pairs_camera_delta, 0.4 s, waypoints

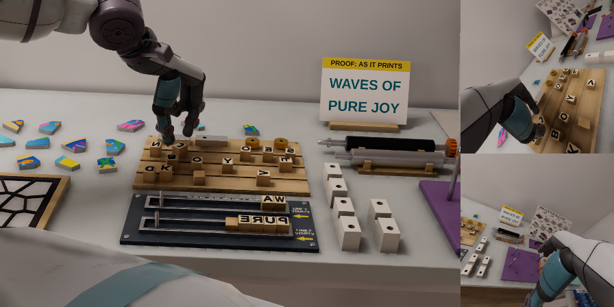R 375 -105 675, -5 89 45, 37 -40 84, 119, tips 21 -14 152, 30 130 154, 6 130 155. L -91 -40 1067, -4 89 45, -61 33 -72, 13, tips 22 -35 153, 23 -82 154, 9 -54 93. Camera 502, 5 -89 -45

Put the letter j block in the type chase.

R: position x=-1 y=+0 z=+0 | L: position x=+1 y=+6 z=+7 rotation rx=+0.2 ry=-0.6 rz=-0.2 grip=-1 thumb thumb_x=+0 thumb_y=+0 thumb_z=+0 index index_x=+0 index_y=+0 index_z=+0 middle middle_x=+0 middle_y=+0 middle_z=+0
